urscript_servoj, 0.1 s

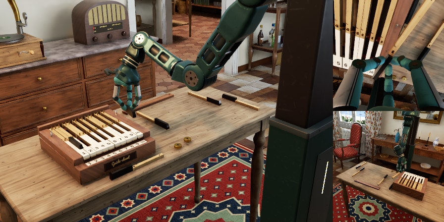R joints -8 28 85 38 -96 118, 523 137 148, 2 1 -100, -17 -99 -1, 13, tips 0 -18 152, 12 7 151, -10 6 152. Torso joints 716. Base. Camera -562 827 680, 71 -57 -40, -64 -77 -3
servoj([-0.1460, 0.4847, 1.4866, 0.6705, -1.6779, 2.0615])
rq_move(233)
set_thumb([0.000, -0.018, 0.152])
set_index([0.012, 0.007, 0.151])
set_middle([-0.010, 0.006, 0.152])
set_torso([0.716])
set_base([0.000, 0.000, 0.0000])

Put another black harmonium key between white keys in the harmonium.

servoj([-0.1940, 0.5224, 1.3991, 0.7222, -1.6947, 1.9315])
rq_move(255)
set_thumb([0.000, -0.013, 0.150])
set_index([0.012, 0.004, 0.150])
set_middle([-0.010, 0.003, 0.151])
set_base([0.000, 0.000, -0.0001])
